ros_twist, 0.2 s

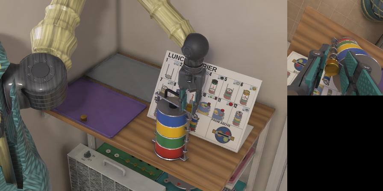R 173 -694 1134, 0 -1 -100, 56 83 -1, 30. Base. Camera -882 -268 1985, 79 -20 -59, -23 -97 2

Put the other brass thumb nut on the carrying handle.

twist: {linear: {x: 0.000, y: 0.002, z: 0.056}, angular: {x: 0.00, y: 0.00, z: 0.00}}
gripper: {position: 0.030}
cmd_vel: {linear: {x: 0.000, y: 0.000}, angular: {z: 0.00}}
